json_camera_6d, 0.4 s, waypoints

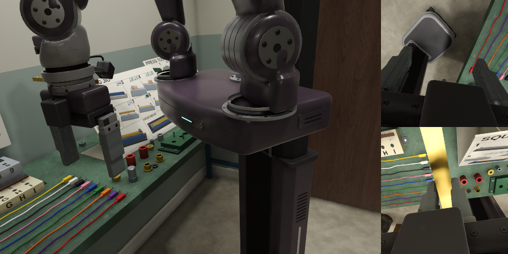R -391 -154 820, 8 92 37, 48 -37 80, 22. L -161 56 438, 9 92 38, -88 -10 46, 94. Base. Camera 1263, -8 -92 -37
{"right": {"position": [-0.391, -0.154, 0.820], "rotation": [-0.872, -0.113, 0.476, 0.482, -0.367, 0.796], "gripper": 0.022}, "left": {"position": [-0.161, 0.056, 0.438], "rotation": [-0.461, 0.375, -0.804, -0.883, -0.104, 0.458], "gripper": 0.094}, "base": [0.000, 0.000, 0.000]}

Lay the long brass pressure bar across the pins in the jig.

{"right": {"position": [-0.390, -0.156, 0.817], "rotation": [-0.872, -0.115, 0.475, 0.482, -0.369, 0.795], "gripper": 0.010}, "left": {"position": [-0.160, 0.057, 0.436], "rotation": [-0.461, 0.377, -0.803, -0.883, -0.105, 0.457], "gripper": 0.094}, "base": [-0.021, -0.020, -0.064]}
